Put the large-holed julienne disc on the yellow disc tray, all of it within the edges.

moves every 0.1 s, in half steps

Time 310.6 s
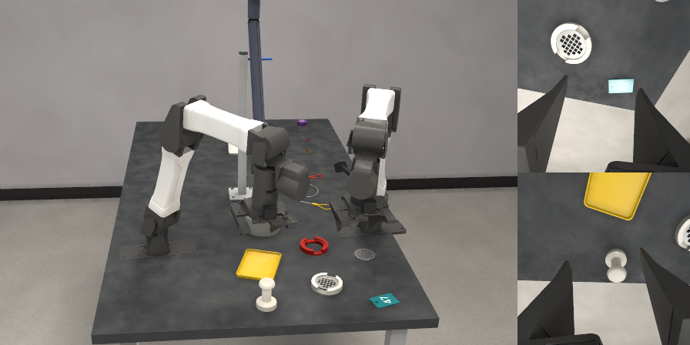C525 R506689574502600502597498525075 L561689577498600500598502521075

L500500500500500500494
R483500492498494499500 L479512485499478502500
R459500480495482495500 L451532464494446508500
R424502471495478495500 L428552449492420510500
R391498463495478495500 L419568445495406512500
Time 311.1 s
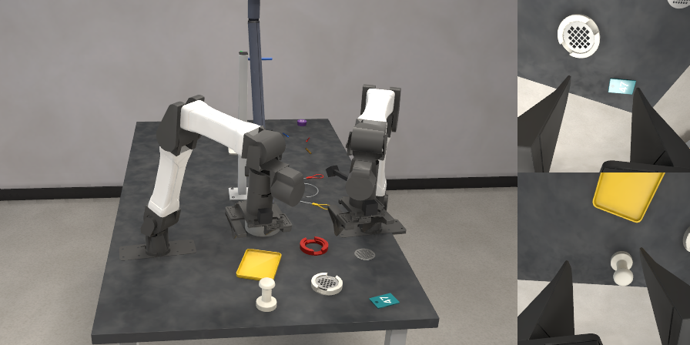C525 R500691572500600503596499529075 L557691574496600497592504538069

R371492461 L418572450495404514500
R367490462494486493500 L423562455492402517500
R372494464495490495500 L434558462492406517500
R383498466495496495500 L442562470494410516500
R400500469497500497500 L455560481497420513500
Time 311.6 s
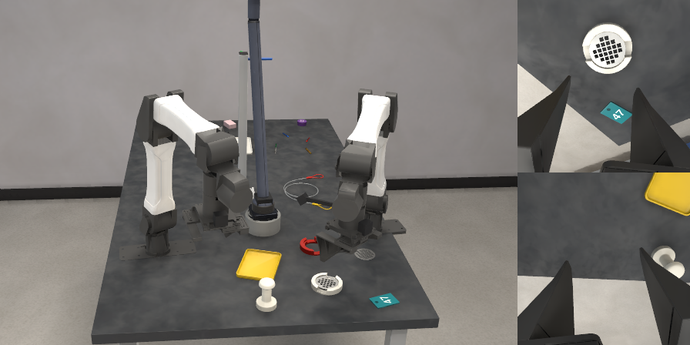C525 R476690565501600502596499528075 L547704570495600495563507578069

R420502474495504497500 L467558494499432511500
R445500482495504495500 L478548504500446508500
L489536511500462508500
L491518511498474507500
R495498497 L490502503
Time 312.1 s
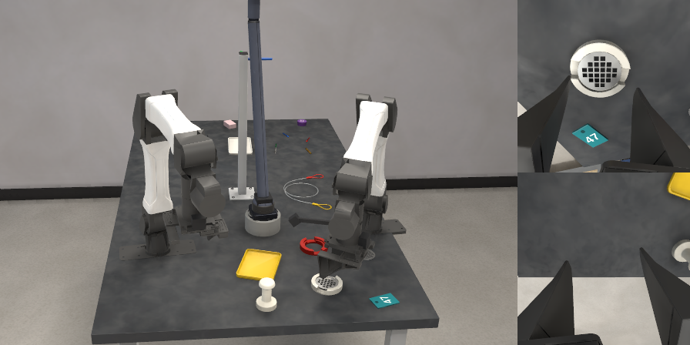C525 R468690562501600501597499524075 L546715573497600500541502591069

hold
hold
L486490494494496508500
R498498499497498497500 L484512494498496507500
L481534491
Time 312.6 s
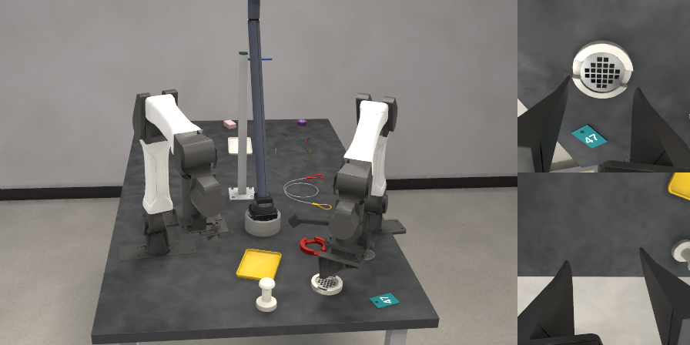C525 R468690562501600501597499525075 L546716572496600498539504592069

L481548493499496504500
L484554496
L488556503505498503500
L491550506507498502500
L494544508
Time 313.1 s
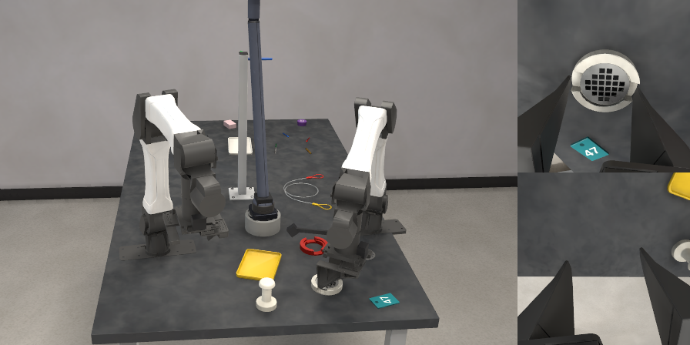C525 R468690562501600501597499525075 L545722572496600498538504592069

L494538510507498502500
L494530510
hold
hold
hold
L493516506505498503494
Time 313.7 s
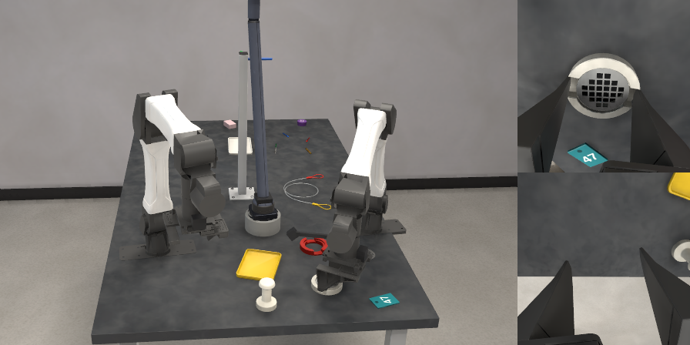C525 R468690562501600501597499525075 L545724573496600498538503592069

hold
L494516508505498503494
L494516508505498503494
hold
L494516508505498503494
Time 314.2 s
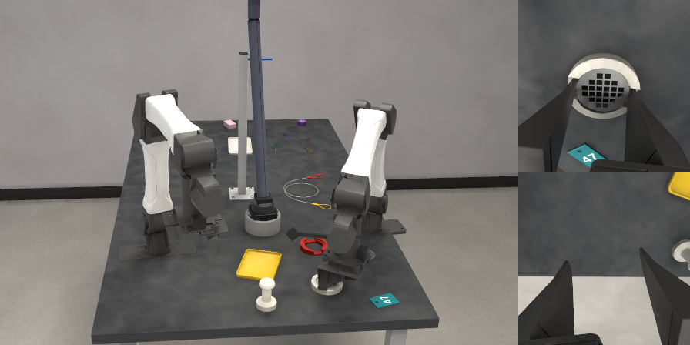C525 R468690562501600501597499525075 L545724573496600499538503592057

hold
L493516506505498503494
hold
L493516506505498503494
L491502506
L490480503501498504500
L490466503
L491456505
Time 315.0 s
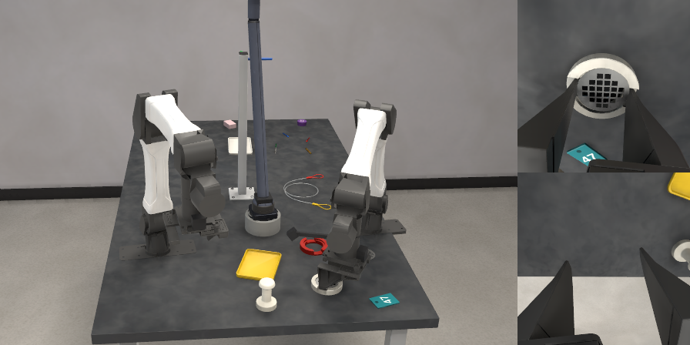C525 R468690562501600501597499525075 L545724573496600499538502592054

L493446504
L493434504
L494426502
L491418498495498505500
L491426496493498506500
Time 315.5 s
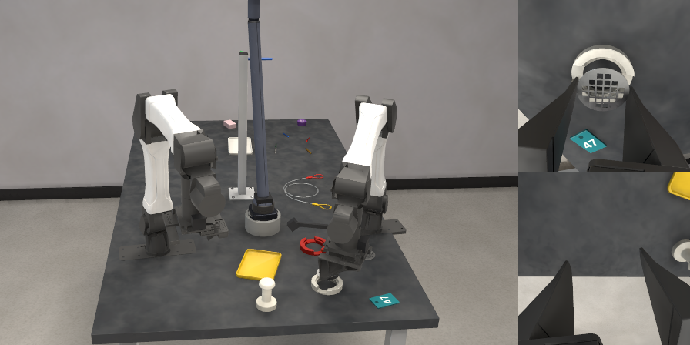C525 R468690562501600501597499525075 L545716573496600499538502592054

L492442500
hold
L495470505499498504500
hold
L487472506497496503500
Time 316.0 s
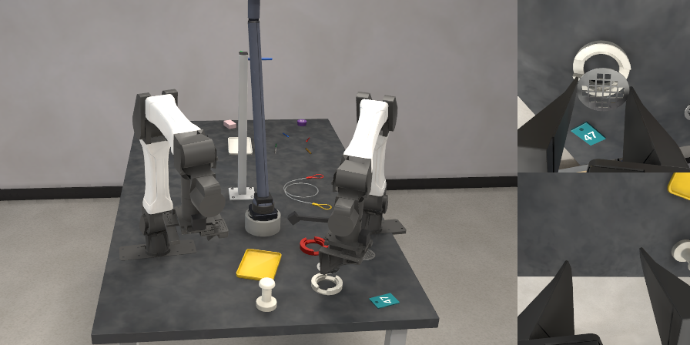C525 R468690562501600501597499525075 L546713573496600499538502592054

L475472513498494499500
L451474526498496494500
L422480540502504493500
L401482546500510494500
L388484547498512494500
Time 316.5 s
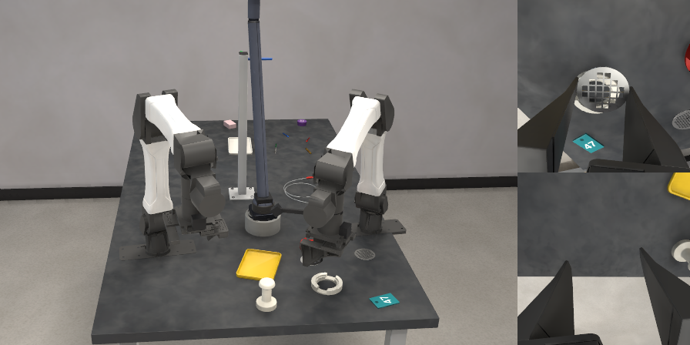C525 R468690562501600501597499525075 L533711580497600500544501590054

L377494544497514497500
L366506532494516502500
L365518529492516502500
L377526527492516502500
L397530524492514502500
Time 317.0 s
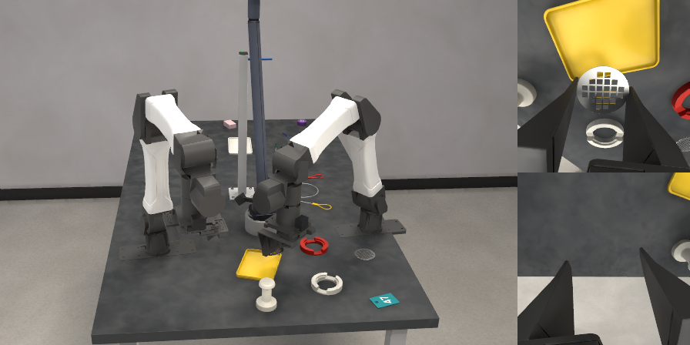C525 R468690562501600501597499525075 L510712589495600499557504582054

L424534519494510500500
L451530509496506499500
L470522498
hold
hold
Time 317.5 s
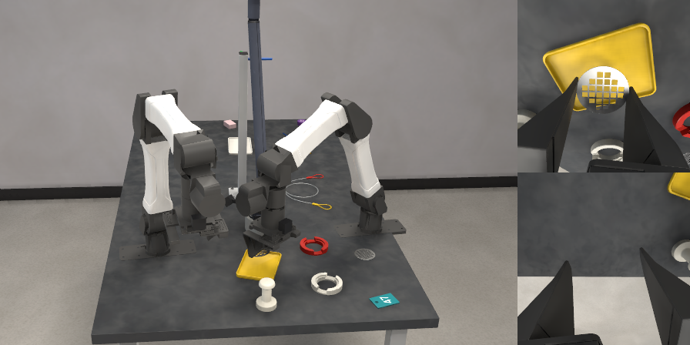C525 R468690562501600501597499525075 L504716593496600500561503579054

hold
L486494495501502512500
L486486504508508523500
L488486508514510529500
L492492508517510531500
L504508507521506523500
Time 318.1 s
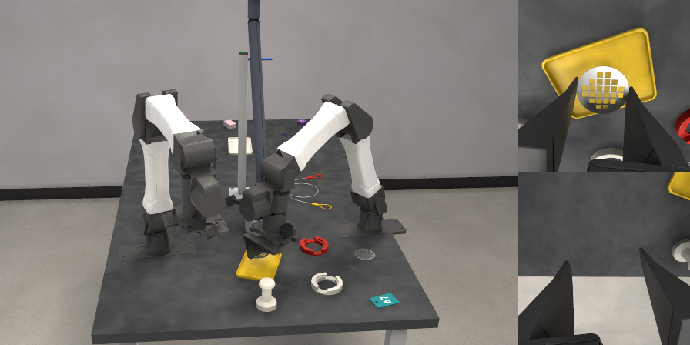C525 R468690562501600501597499525075 L504717593489599506562502578054

L507522504519502518500
L507524502516502512500
L505524503513500509500
L501520504510502506500
hold
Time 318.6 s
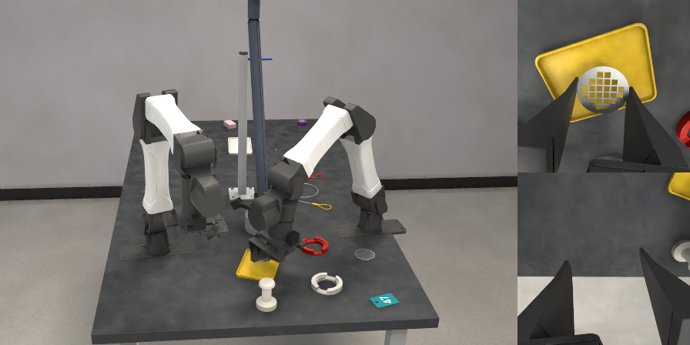C525 R468690562501600501597499525075 L505718593484598512561501579054

L499516504
hold
L499518504
L491526506503504503500
L486534508501506504500
L486540508501508504500
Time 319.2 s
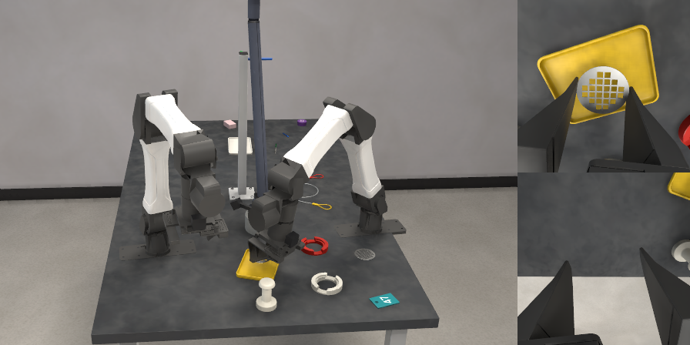C525 R468690562501600501597499525075 L504719593482598511562502579054

L488544509
L492544510
L497542513504506501500
L500538515
L500532515506504498500
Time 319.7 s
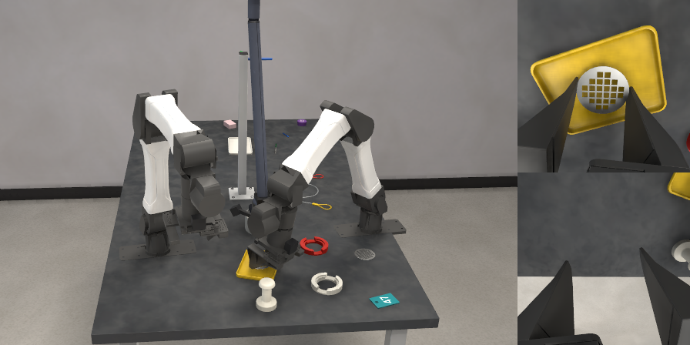C525 R468690562501600501597499525075 L504723593482598511562502578054

hold
hold
hold
L497520511504504501510
L497520511504504501508
hold
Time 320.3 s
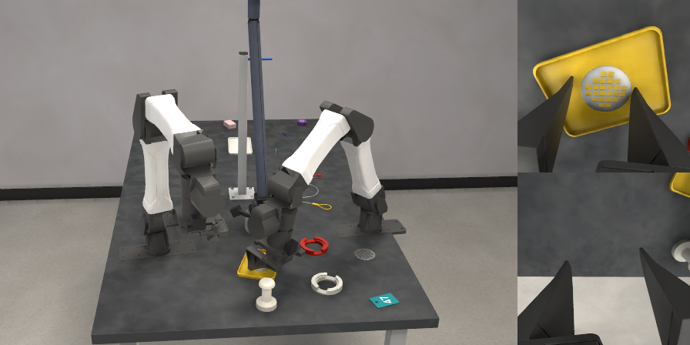C525 R468690562501600501597499525075 L504724593482598512562502578062

L499522513506504498500
L499504513504504499500
L499472513502504501500
L500446515
L503424518
L500400516501504504513
L497376513498504507500
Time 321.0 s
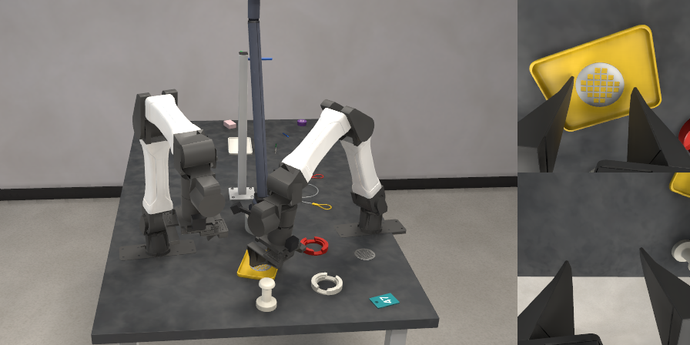C525 R468690562501600501597499525075 L505720594484598513562499578073

L494368510496504507500
L494376510496504507500
L497400511
L502432516501504504500
hold
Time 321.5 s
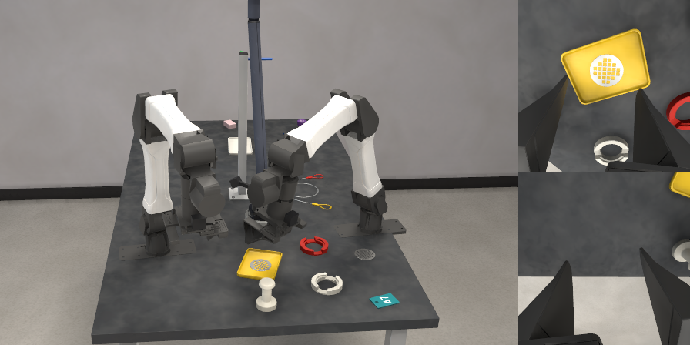C525 R468690562501600501597499525075 L503703593481598510563505578075

hold
hold
hold
hold
hold
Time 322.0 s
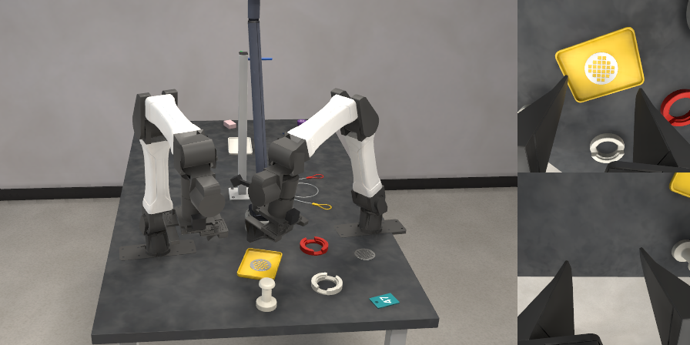C525 R468690562501600501597499525075 L504703594482598512563502578075

hold
hold
hold
hold
hold
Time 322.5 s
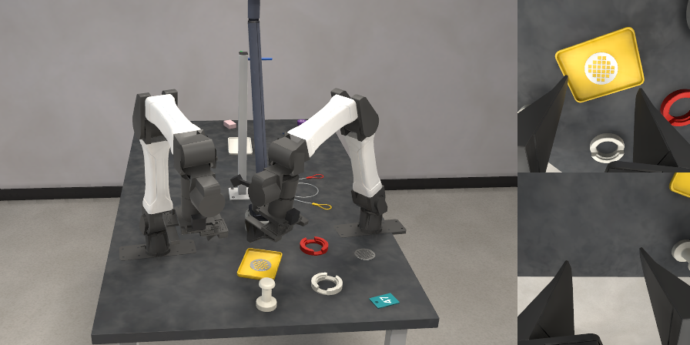C525 R468690562501600501597499525075 L504703594482598512563502578075

done
